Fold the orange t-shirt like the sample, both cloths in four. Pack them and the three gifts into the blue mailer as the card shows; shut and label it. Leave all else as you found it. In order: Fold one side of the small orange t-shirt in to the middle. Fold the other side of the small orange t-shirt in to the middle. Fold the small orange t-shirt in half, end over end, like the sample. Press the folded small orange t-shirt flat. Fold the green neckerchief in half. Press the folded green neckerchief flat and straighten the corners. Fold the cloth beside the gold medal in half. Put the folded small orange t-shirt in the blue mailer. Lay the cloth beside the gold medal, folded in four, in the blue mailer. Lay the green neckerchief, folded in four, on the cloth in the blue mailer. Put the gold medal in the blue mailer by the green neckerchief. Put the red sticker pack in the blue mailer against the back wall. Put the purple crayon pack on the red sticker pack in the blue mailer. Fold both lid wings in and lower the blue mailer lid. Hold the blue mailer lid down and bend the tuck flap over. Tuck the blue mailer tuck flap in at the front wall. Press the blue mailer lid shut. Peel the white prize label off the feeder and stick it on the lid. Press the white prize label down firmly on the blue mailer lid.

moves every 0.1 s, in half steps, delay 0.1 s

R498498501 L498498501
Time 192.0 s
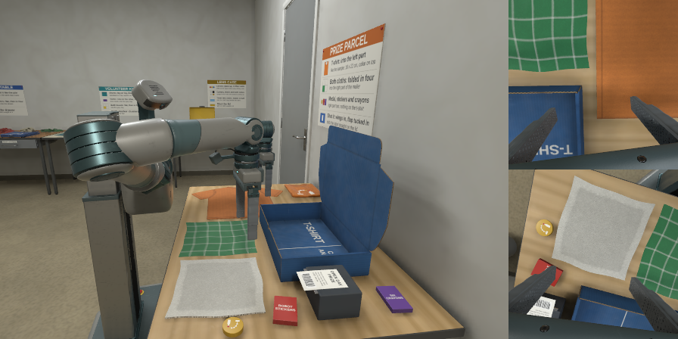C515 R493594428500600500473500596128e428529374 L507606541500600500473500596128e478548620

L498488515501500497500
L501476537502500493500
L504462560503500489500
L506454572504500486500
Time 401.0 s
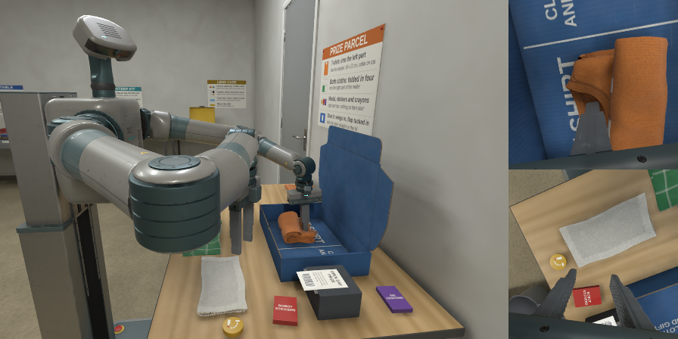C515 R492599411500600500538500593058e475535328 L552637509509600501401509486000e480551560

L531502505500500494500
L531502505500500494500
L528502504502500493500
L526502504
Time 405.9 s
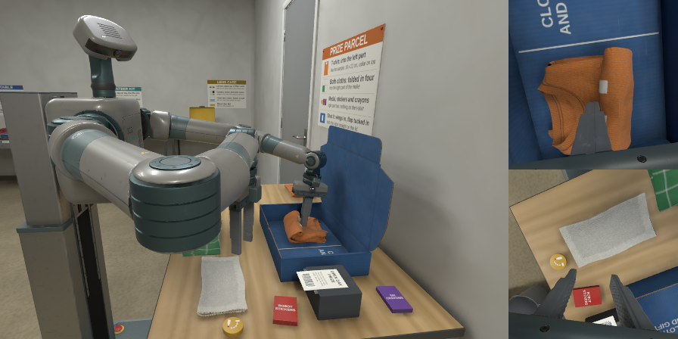C515 R492599411500600500538500593058e475535328 L547630507488599498402487486000e483548553

hold
hold
L498498501
hold
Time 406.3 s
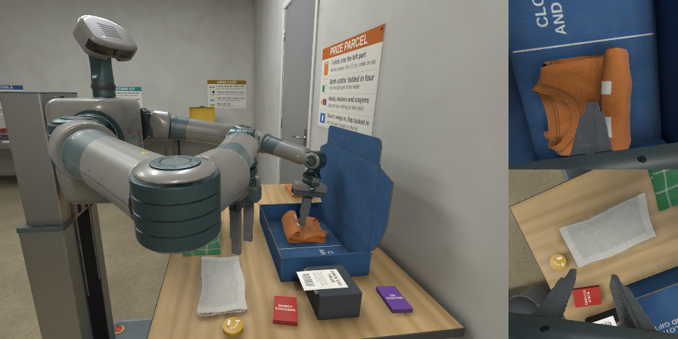C515 R492599411500600500538500593058e475535328 L546630507486599498402486486000e483548552

hold
hold
hold
hold
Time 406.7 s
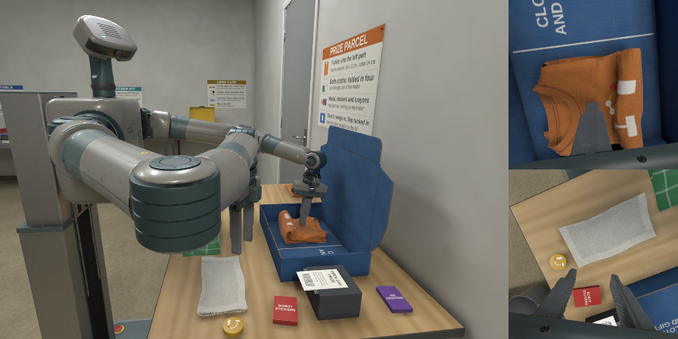C515 R492599411500600500538500593058e475535328 L546630507486599498402486486000e483548552

hold
hold
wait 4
L494470502501500491510
L492442502501500483515
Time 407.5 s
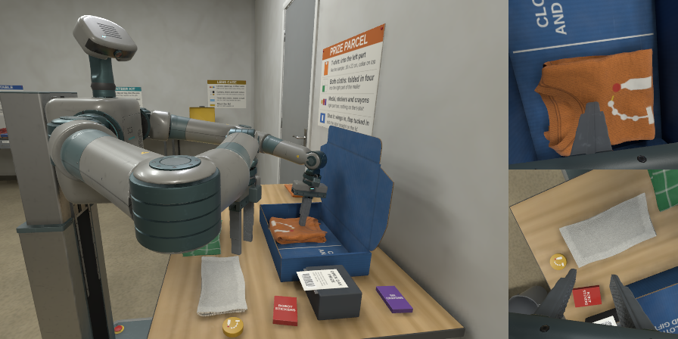C515 R492599411500600500538500593058e475535328 L546630507487599498402487486000e483548553

L489416505501500477500
L484408509499498475509
L481406519492498480500
L478406530484498484508
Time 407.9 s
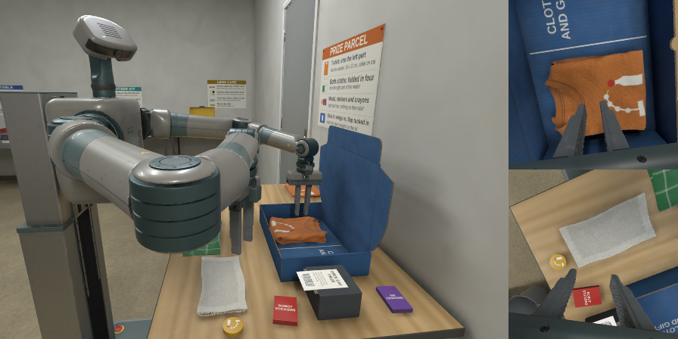C515 R492599411500600500538500593058e475535328 L544615508501600498401501485024e479539566

L473414546479500488500
L470420560477500488506
L467432569479500488500e437480599
L471442568482498489500
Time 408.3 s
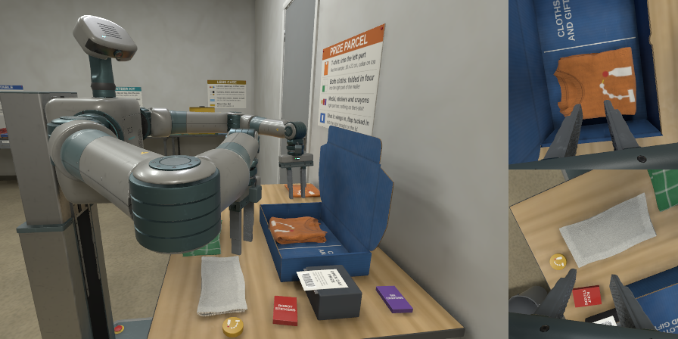C515 R492599411500600500538500593058e475535328 L540601517509599486401507485038e470535583

L479460548487500493500
L489480524493500498500
hold
hold
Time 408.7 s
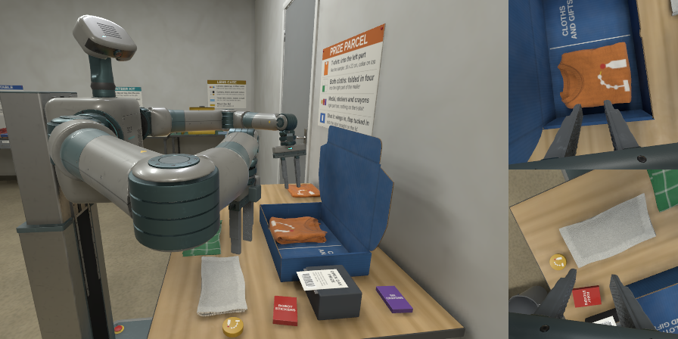C515 R492599411500600500538500593058e475535328 L538596523512597481402509484038e464533591

hold
L496498501
hold
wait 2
L496496501
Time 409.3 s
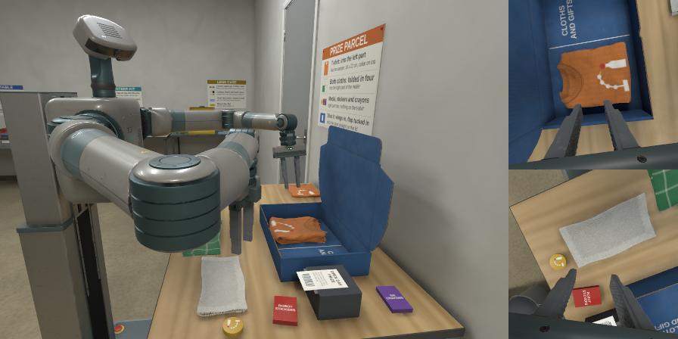C515 R492599411500600500538500593058e475535328 L537597523512597481402509484038e464533591

hold
hold
L498498501
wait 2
L482494524495502497503
L463488549490506495505
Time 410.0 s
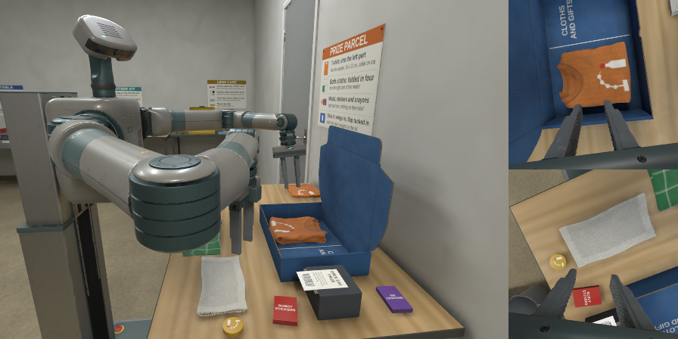C515 R492599411500600500538500593058e475535328 L537596524512597480402509484041e463533592

L446484576487508492500
L437480587484510490503
L433480594482510489500
L430480597480510489503
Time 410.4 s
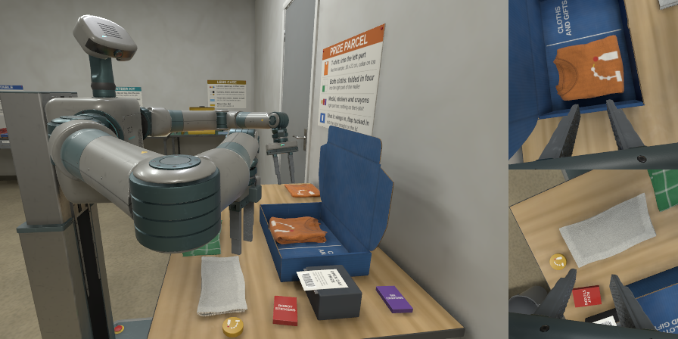C515 R492599411500600500538500593058e475535328 L528594538516595472402513488046e447535606

L430478597480512489500
L431478595482512491500
L437480587484510490500
L445482574485508492500
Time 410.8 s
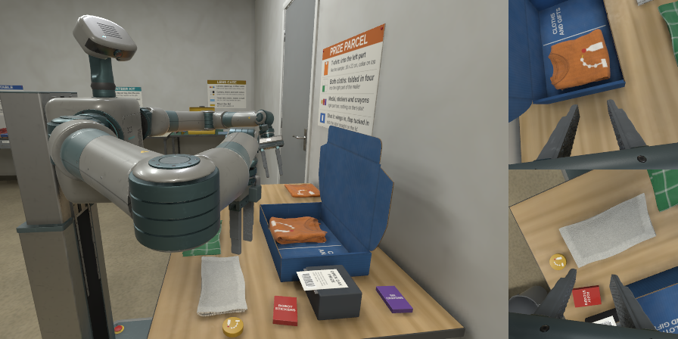C515 R492599411500600500538500593058e475535328 L518590552519590461402518493049e427537619

L463488549490506495500e445498524
L481494525495504497503e478496509
Le498496501
L497498499
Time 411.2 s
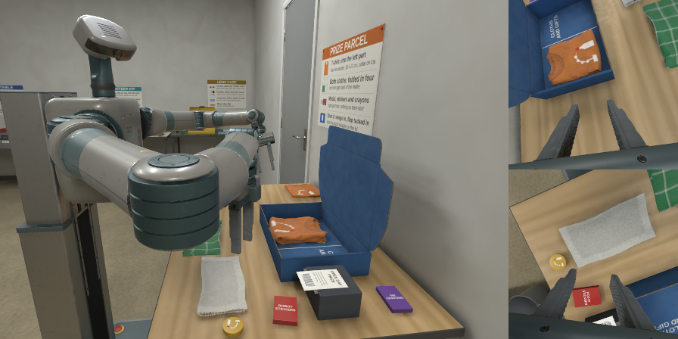C515 R492599411500600500538500593058e475535328 L512589560521587456402521495052e419537622

hold
hold
hold
hold
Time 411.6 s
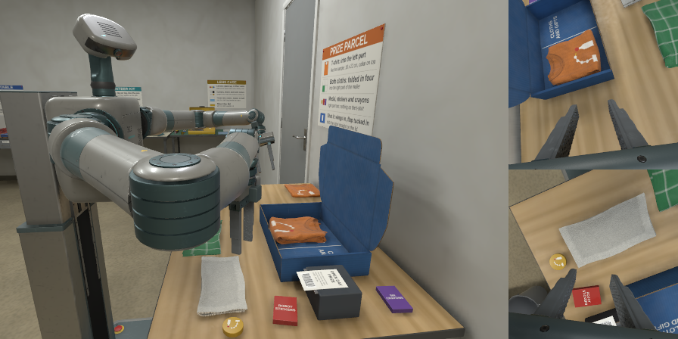C515 R492599411500600500538500593058e475534328 L512589560521587456402521495052e419536622

hold
hold
L499498498
L501498496
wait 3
R482512516500490500503
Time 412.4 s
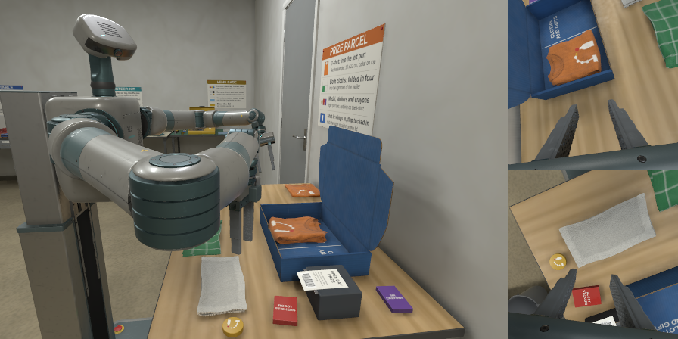C515 R492599411500600500538500593058e475534328 L512589560521587456402521495052e419537622

R466526534500478500506
R452546547500468500500
R449556552500462500503
R448568548500460500500
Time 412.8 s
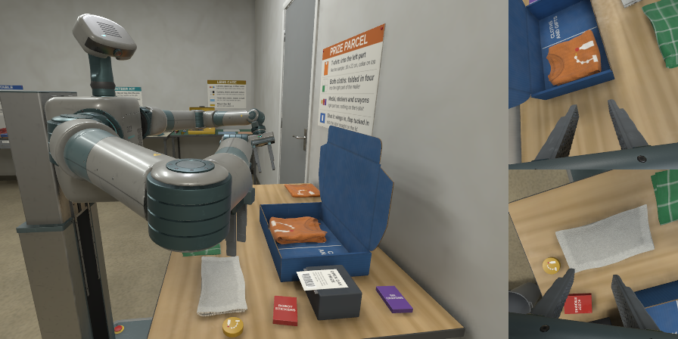C515 R484607419500600500520500598067e480539333 L512589560521587456402521495052e419537622

R451576545500458500500
R457582537502458499500 L497498499
R463586528502460499500
R472586519502466499500
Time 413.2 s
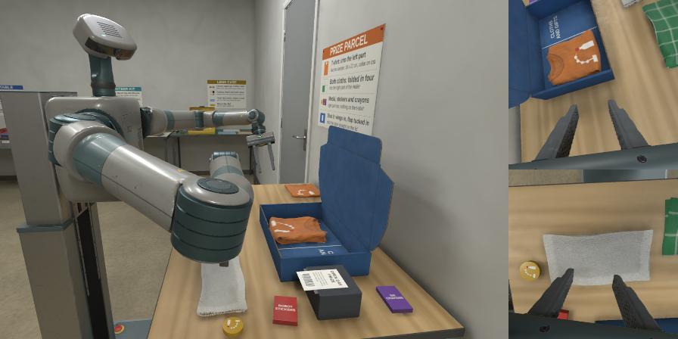C515 R478619425500600500499500600067e484548340 L512589560521587456402521495052e419537622

R479580513500472500503e504548520
R488554508500482500500
R492528502
hold
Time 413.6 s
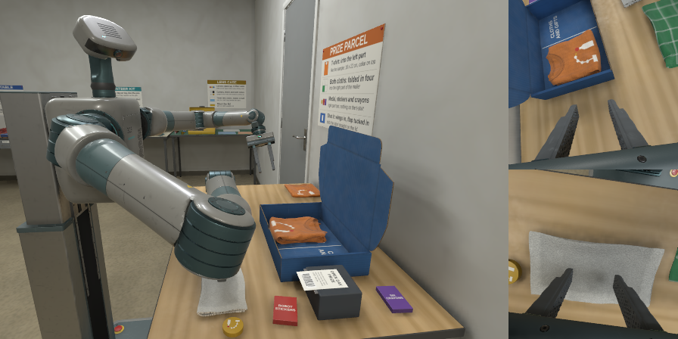C515 R476630427500600500486500599070e484555343 L512589560521587456402521495052e419537622

R497500499
hold
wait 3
R499506498
R499512498
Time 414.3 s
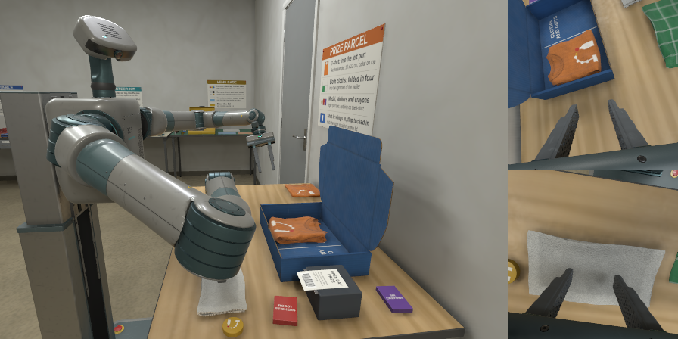C515 R476630427500600500486500599070e484555343 L512589560521587456402521495052e419537622

R501520497
R502524499
R502526499
R502526499
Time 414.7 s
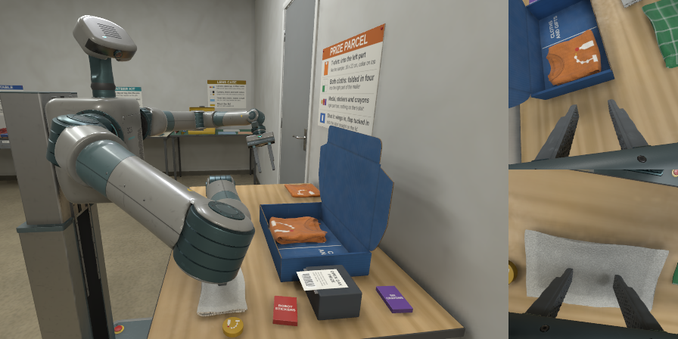C515 R476634427500600500486500599070e484557343 L512589560521587456402521495052e419537622

R502522499
R502520499
hold
R499506498500500500497
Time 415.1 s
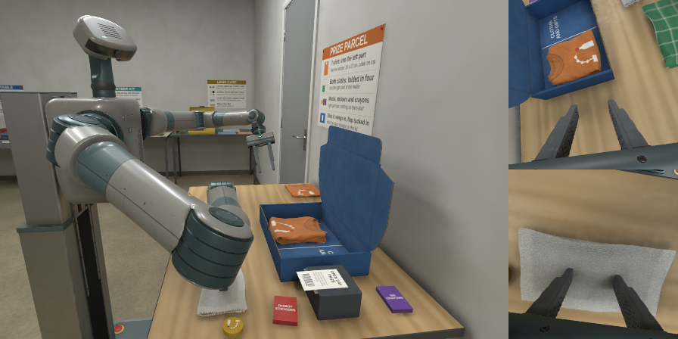C515 R477637427500600500486500599070e483559343 L512589560521587456402521495052e419537622

hold
hold
hold
hold
R499504498499500498493
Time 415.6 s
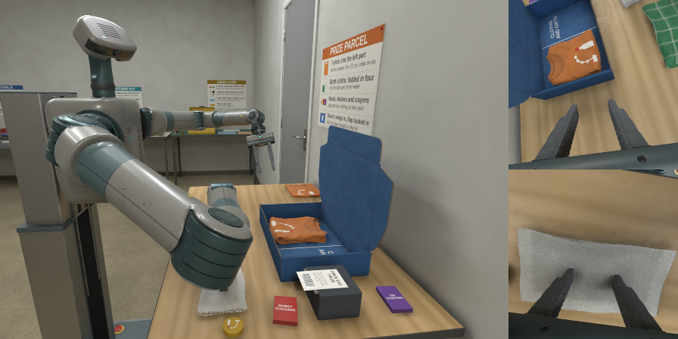C515 R477638427500600500485500599068e483559343 L512589560521587456402521495052e419537622

hold
hold
hold
R497504499500500500492
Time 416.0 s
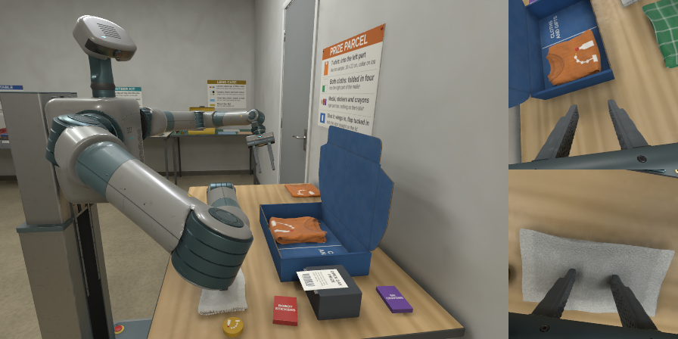C515 R477638427500600500485500599061e483559343 L512589560521587456402521495052e419537622

hold
R497504499500500500493
hold
R497504497500500500492
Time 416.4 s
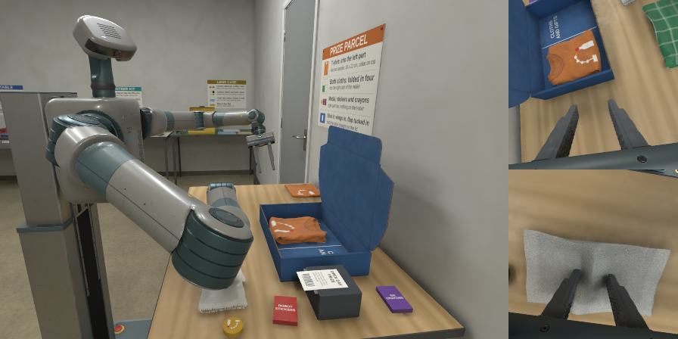C515 R477638427500600500485500599048e483559343 L512589560521587456402521495052e419537622

hold
R497504497500500500493
hold
R499504496500500500491
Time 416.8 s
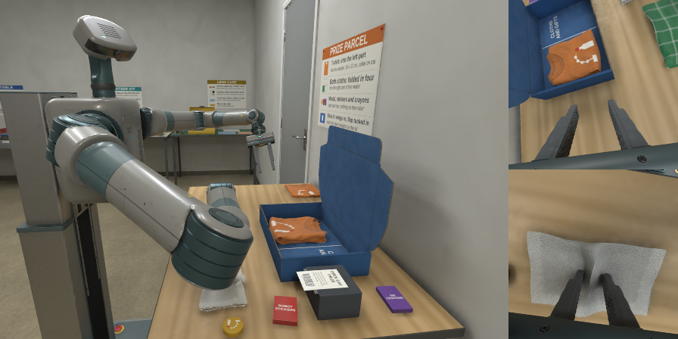C515 R477637427501600500485500599034e483559343 L512589560521587456402521495052e419537622

hold
R497504499500500500492
hold
R497504499500500500490
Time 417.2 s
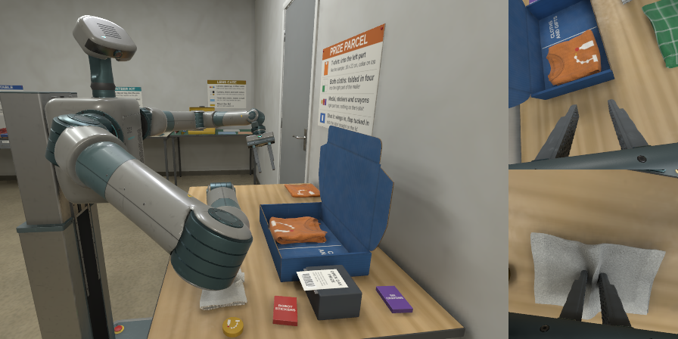C515 R477638427501600500485500599021e483559343 L512589560521587456402521495052e419537622

R497504499501500502490
R497504499501500502495
hold
hold
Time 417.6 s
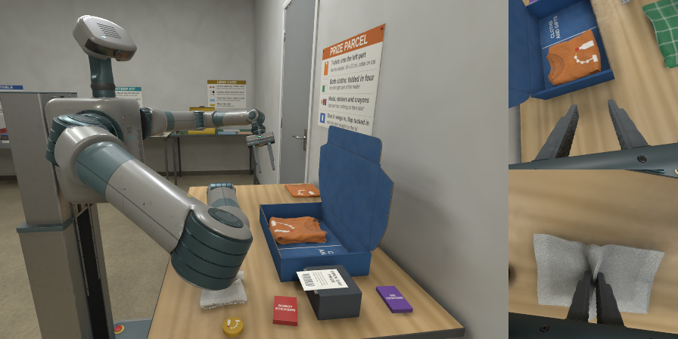C515 R477638427500600500485500599010e483559343 L512589560521587456402521495052e419537622

R499504498500502500495
R497504499500502500495
hold
hold
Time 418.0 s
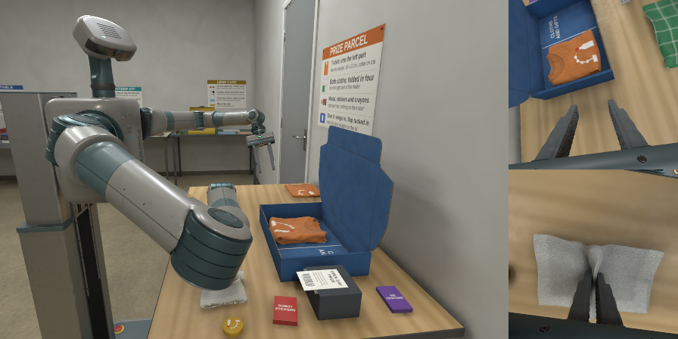C515 R477638427500600500486500599009e483559343 L512589560521587456402521495052e419537622

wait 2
R499486498
R499468498
R499448498
R500438500
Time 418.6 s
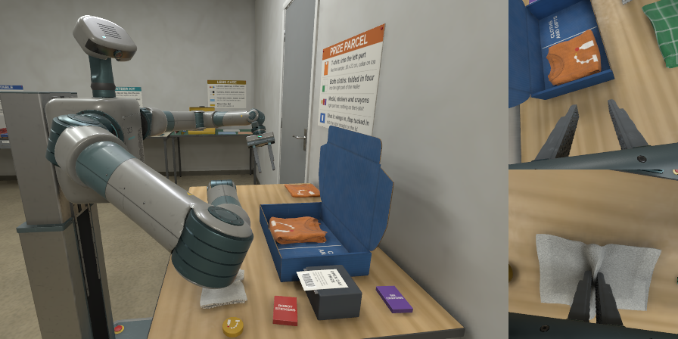C515 R477634427500600500486500599008e484557343 L512589560521587456402521495052e419537622

R502432499
R504430499
R506428500e513448502
R508428500
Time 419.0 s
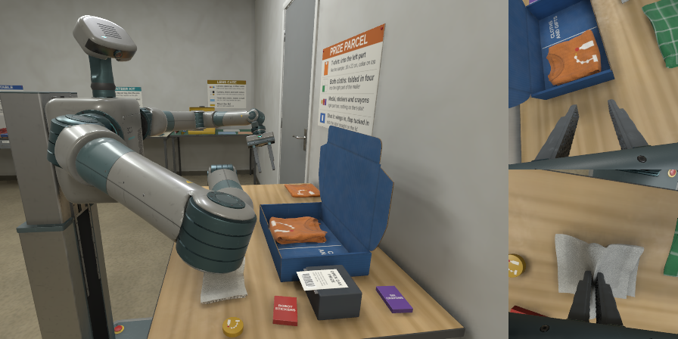C515 R478622427500600500486500599008e485550343 L512589560521587456402521495052e419537622

R513428502
R518428503
R525430505
R531430507
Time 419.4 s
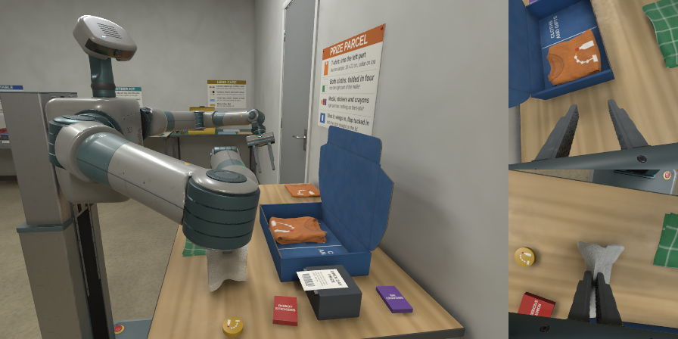C515 R481610428500600500486500599008e487542343 L512589560521587456402521495052e419537622

R538434509
R543438510
R545442509
R545446509
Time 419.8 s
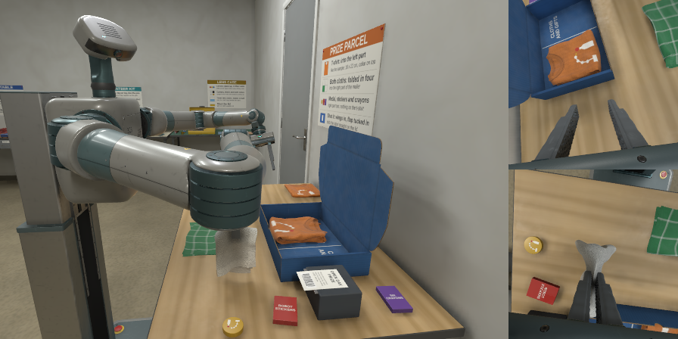C515 R488599429500600500486500599008e489535345 L512589560521587456402521495052e419537622

R543452510
R540458508
R526472504
R513484502
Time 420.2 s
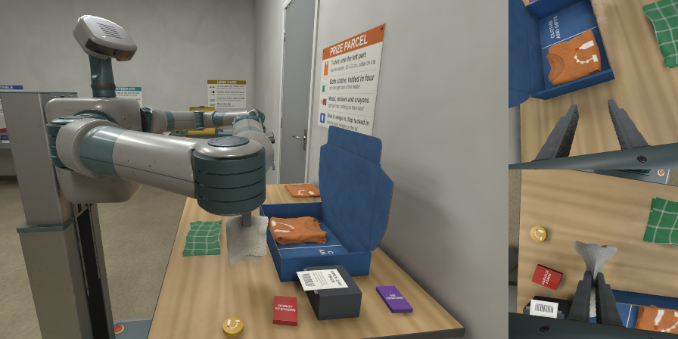C515 R495592431499600500486500599008e490531347 L512589560521587456402521495052e419537622

hold
hold
hold
hold
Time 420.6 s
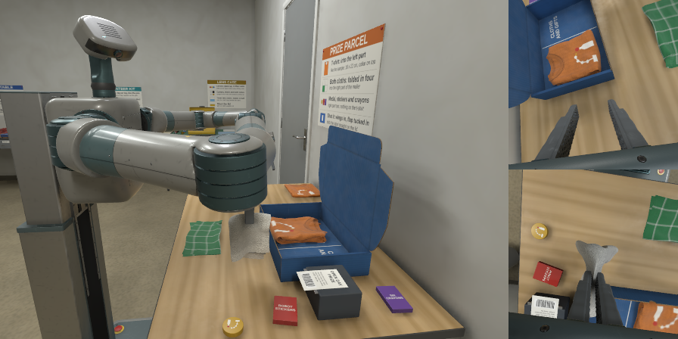C515 R495591431500600500486500599008e490531347 L512589560521587456402521495052e419537622

hold
hold
hold
hold
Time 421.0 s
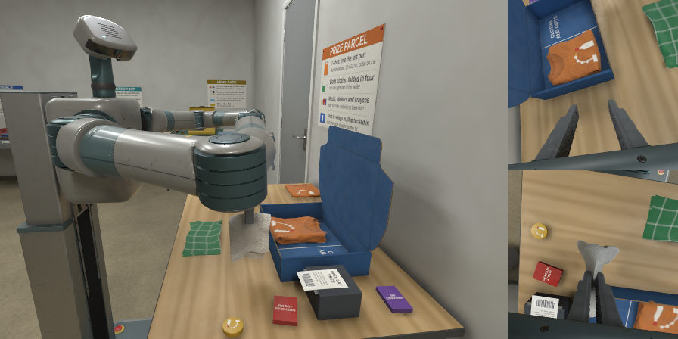C515 R495591431500600500486500599008e490531347 L512589560521587456402521495052e419537622

hold
hold
hold
hold
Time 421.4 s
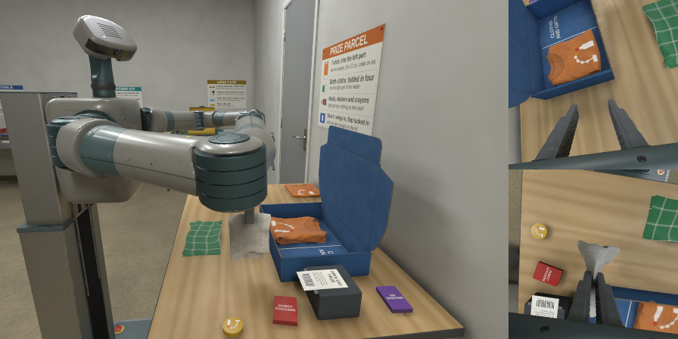C515 R495591431500600500486500599008e490531347 L512589560521587456402521495052e419537622

hold
hold
hold
hold
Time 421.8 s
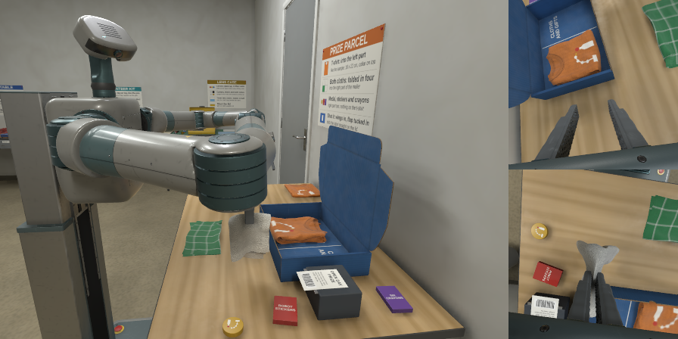C515 R495591431500600500486500599008e490531347 L512589560521587456402521495052e419537622

hold
hold
hold
hold
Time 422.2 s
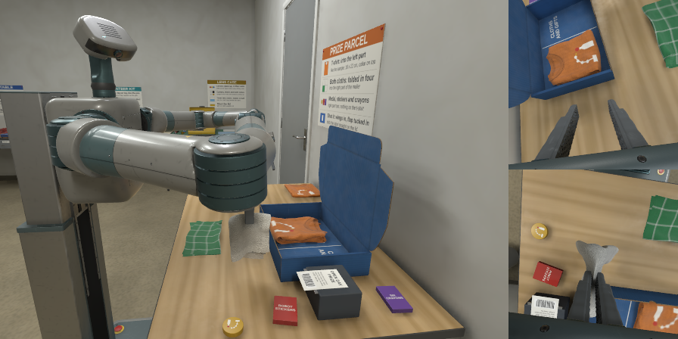C515 R495591431500600500486500599008e490531347 L512589560521587456402521495052e419537622

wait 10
R497498503499508498500
R495500506499520498500e505492511
R495500510500528500500
R495500512500534500500
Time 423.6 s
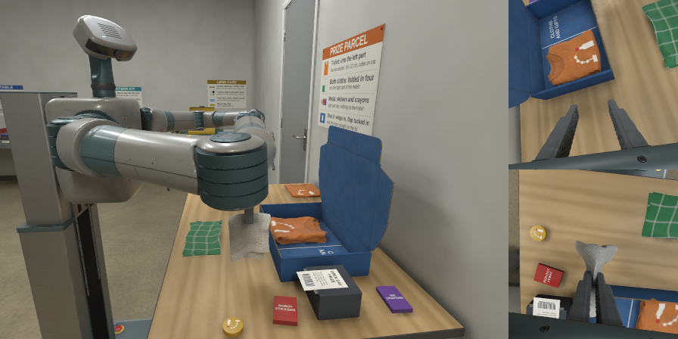C515 R495592432500600500495500600008e491530348 L512589560521587456402521495052e419537622

R495500512500536500500
R495502512500540500500
R496502514500542500500
R496504514500542500500
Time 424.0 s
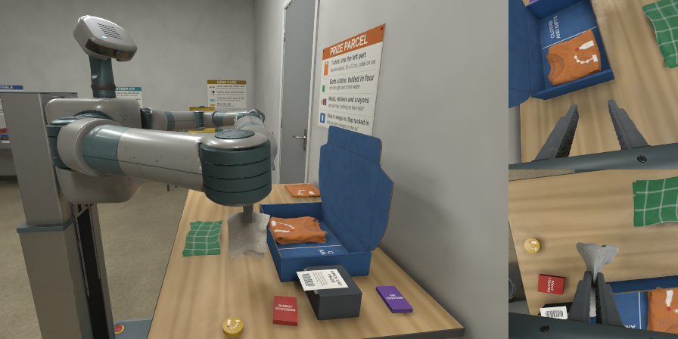C515 R495592435500600500517500599008e492530350 L512589560521587456402521495052e419537622

R497504516500544500500
R497506516502544499500
R497506516502546499500
R497508516502548499500
